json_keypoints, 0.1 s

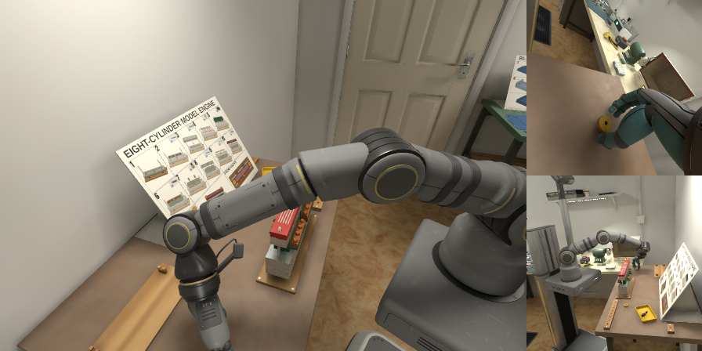R 349 418 25, 0 0 -100, -87 49 0, 40, tips 13 13 105, 20 66 106, 5 66 105. Base. Camera 151 532 521, 55 -63 -54, -76 -65 -1
{"arm": {"points": [349.3, 417.5, 145.2, 374.9, 402.9, 25.2, 323.1, 432.4, 25.3], "thumb": [12.5, 13.3, 104.6], "index": [19.9, 65.6, 105.6], "middle": [5.3, 65.5, 105.2]}, "base": [0.0, 0.0, 0.000]}

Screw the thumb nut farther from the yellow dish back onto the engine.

{"arm": {"points": [348.8, 417.2, 133.0, 374.7, 402.6, 13.0, 322.6, 432.2, 13.1], "thumb": [12.6, 13.0, 104.6], "middle": [5.5, 64.9, 105.2]}, "base": [-0.1, -0.1, 0.000]}
